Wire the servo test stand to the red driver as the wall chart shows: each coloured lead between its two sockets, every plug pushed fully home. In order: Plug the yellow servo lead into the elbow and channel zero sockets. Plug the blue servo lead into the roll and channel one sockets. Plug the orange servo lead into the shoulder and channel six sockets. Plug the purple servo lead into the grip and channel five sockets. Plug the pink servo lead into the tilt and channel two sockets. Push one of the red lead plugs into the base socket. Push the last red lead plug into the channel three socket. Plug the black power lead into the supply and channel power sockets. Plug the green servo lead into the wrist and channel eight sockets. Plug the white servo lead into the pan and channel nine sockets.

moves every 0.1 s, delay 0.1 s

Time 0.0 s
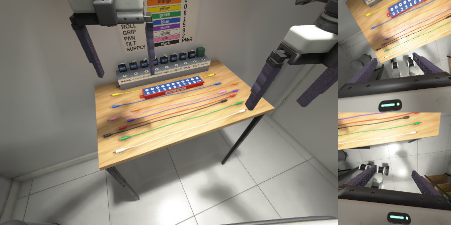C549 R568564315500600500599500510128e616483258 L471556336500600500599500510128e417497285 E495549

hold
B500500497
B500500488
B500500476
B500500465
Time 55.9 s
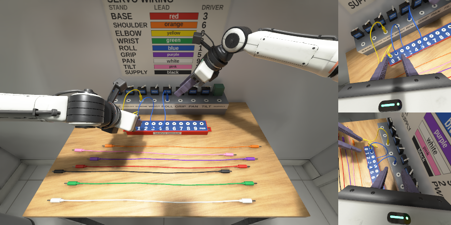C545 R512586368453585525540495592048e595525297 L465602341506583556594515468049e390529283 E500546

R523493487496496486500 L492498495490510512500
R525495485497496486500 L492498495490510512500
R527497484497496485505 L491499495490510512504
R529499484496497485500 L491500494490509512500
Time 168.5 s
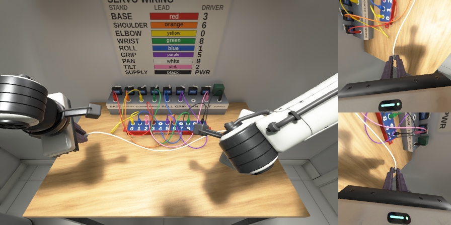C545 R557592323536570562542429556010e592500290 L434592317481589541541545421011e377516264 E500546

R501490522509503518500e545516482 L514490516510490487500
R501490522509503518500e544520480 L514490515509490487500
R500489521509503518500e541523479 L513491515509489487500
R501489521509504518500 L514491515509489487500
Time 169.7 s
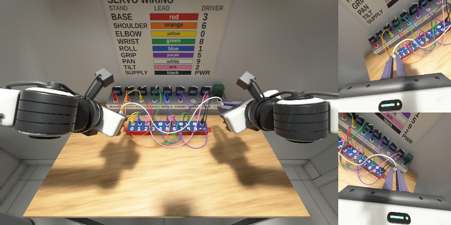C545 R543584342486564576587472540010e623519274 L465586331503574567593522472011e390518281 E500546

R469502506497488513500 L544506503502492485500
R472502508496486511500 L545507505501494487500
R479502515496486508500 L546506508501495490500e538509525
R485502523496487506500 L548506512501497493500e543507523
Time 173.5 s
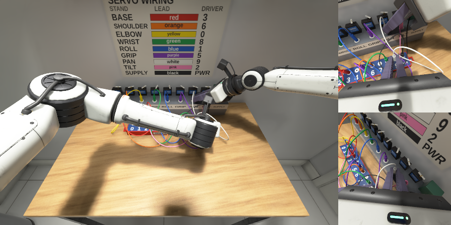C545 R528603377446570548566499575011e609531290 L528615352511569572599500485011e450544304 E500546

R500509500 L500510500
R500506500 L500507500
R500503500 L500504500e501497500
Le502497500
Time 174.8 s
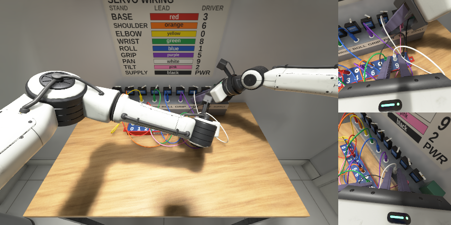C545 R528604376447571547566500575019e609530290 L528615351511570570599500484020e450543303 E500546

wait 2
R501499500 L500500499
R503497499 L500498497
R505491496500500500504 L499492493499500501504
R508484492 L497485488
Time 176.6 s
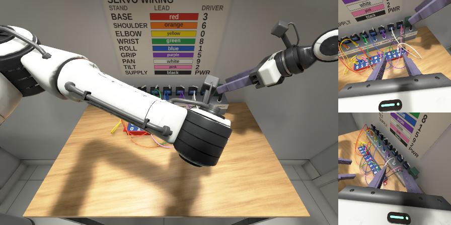C545 R548574358447571546565500576060e628521266 L519585326511570570599500485060e442525303 E500546

hold
L500500500
hold
hold
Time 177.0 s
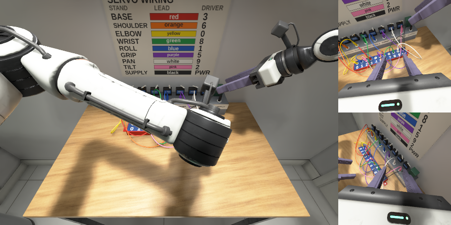C545 R548574359447571546565500576060e628521266 L519585326511571570599500484060e442525303 E500546

hold
hold
hold
hold
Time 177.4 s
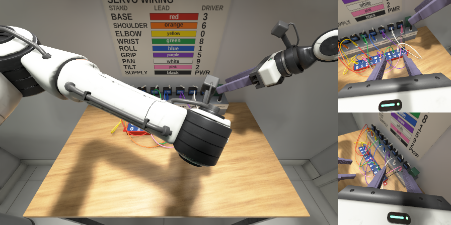C545 R548574359447571546565500576060e628521266 L519585326511570570599500484060e442525303 E500546

done
